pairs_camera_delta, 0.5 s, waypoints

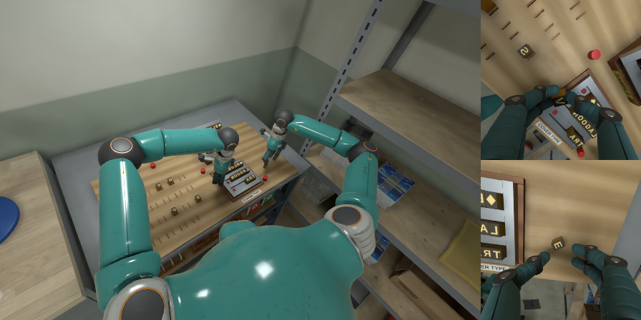R 132 -4 1015, -13 65 75, 65 -52 56, 32, tips 0 -25 145, 12 24 147, -12 24 146. L -87 68 885, -20 57 80, 6 -81 59, 12, tips 0 16 144, 12 -10 144, -12 -17 147. Base. Camera 1657, 14 -65 -75

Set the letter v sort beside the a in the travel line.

R: position x=+0 y=+0 z=+0 rotation rx=+0.0 ry=+0.0 rz=+0.0 thumb thumb_x=+0 thumb_y=+0 thumb_z=+0 index index_x=+0 index_y=+0 index_z=+0 middle middle_x=+0 middle_y=+0 middle_z=+0 | L: position x=+98 y=+1 z=+27 rotation rx=+5.7 ry=-10.9 rz=-13.9 grip=-12 thumb thumb_x=+0 thumb_y=-6 thumb_z=-2 index index_x=+0 index_y=+0 index_z=+0 middle middle_x=+0 middle_y=+10 middle_z=-3 | base forward=+0 left=+0 turn_left=+0.0
